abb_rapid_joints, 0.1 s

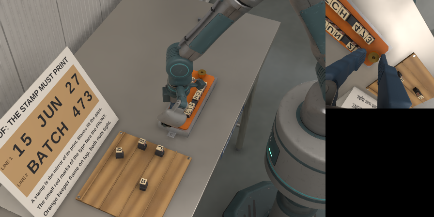R joints -4 26 121 0 33 -7, 485 31 62, 0 0 -100, -18 98 0, 36. Torso joints 180. Base. Camera 446 913 1129, 6 -65 -76, -100 -10 0
MoveAbsJ [-3.9,26.2,120.7,0.0,32.8,-6.7], vmax, fine, tool0;
g_MoveTo 35.6;
Set_torso [180.2];
Set_base [0.0,0.0,0.0];

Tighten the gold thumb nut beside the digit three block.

MoveAbsJ [-3.5,25.7,121.9,0.2,32.2,-35.7], vmax, fine, tool0;
Set_base [0.2,0.1,0.0];
